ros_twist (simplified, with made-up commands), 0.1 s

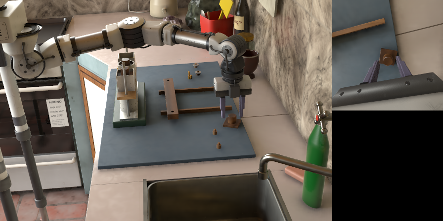R 890 -151 53, 0 0 -100, 100 -1 0, 46. Base. Camera 641 -1421 767, 3 88 -48, 100 -6 -6

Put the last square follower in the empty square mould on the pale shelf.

twist: {linear: {x: -0.001, y: 0.000, z: -0.021}, angular: {x: 0.00, y: 0.00, z: 0.00}}
gripper: {position: 0.046}
cmd_vel: {linear: {x: 0.000, y: 0.000}, angular: {z: 0.00}}
